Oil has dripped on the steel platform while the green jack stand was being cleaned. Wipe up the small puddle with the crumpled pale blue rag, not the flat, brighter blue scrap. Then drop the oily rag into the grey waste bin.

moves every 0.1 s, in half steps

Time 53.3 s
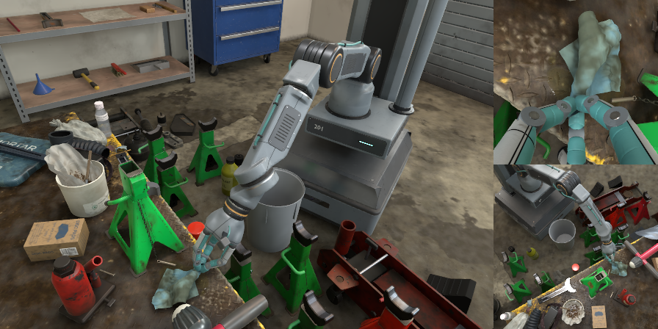C537 R480670374453582466424482562000t500494648i507502649m492506649e545574449

R513498504
R507498506
R500498506
R493498510501500498500
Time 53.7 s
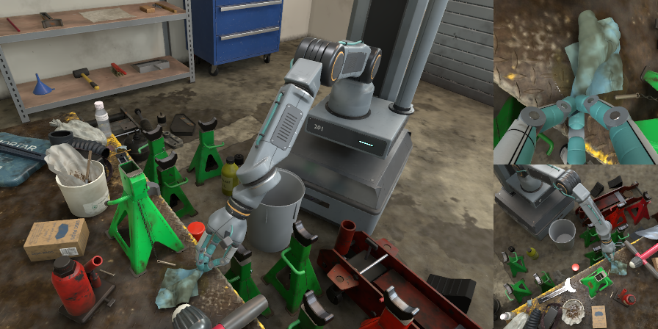C537 R481670374454582467424482562000t500494648i507502649m492506649e545573449

R485498514
R482498518
R479498521
R479498523
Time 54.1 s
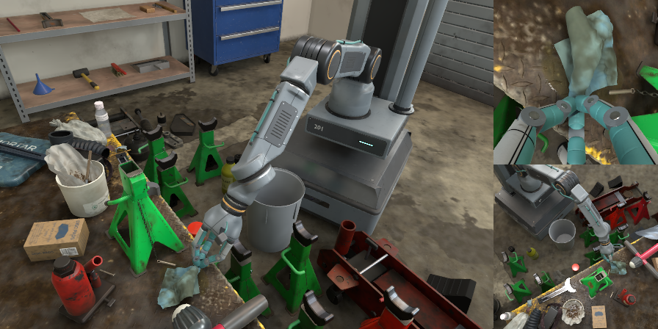C537 R478670377454583467424483562000t500494648i507502649m492506649e544572450

R479498523
R481498522
R482498518502500499500
R487498515
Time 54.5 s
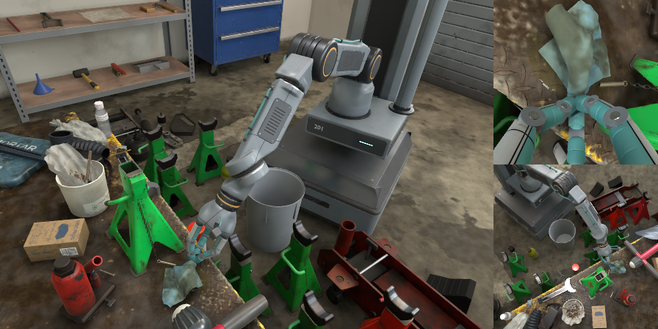C537 R475670380455583467424483562000t500494648i507502649m492506649e541572452

R491498510
R496498505
R502498501
R508498494
